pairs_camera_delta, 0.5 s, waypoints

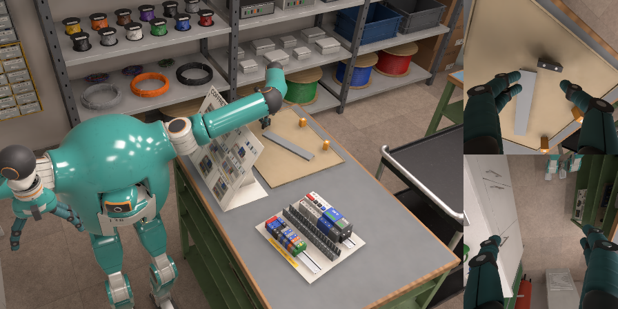R -437 189 1014, -2 74 67, 89 -29 34, 126, tips 0 -75 146, 12 74 147, -12 74 147. L 165 -165 1878, -3 74 67, 54 -55 64, 62, tips 0 40 145, 12 -40 147, -12 -39 147. Base. Camera 1215, 2 -74 -67

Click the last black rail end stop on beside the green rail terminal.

R: position x=+0 y=+0 z=+0 | L: position x=-2 y=-8 z=+22 rotation rx=+0.3 ry=+0.4 rz=-0.5 grip=+1 thumb thumb_x=+0 thumb_y=+0 thumb_z=+0 index index_x=+0 index_y=+0 index_z=-1 middle middle_x=+0 middle_y=+0 middle_z=+0 | base forward=+0 left=+0 turn_left=+0.0
